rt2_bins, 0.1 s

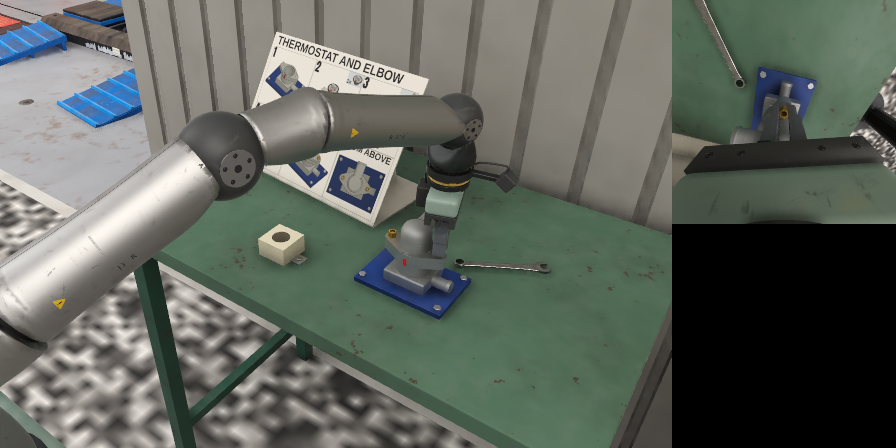R 710 -226 100, 0 0 -100, -95 -32 0, 12. Base. Camera -43 -569 704, 66 49 -57, 59 -81 0

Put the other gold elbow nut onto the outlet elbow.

0 127 128 129 128 128 94 239 128 128 128
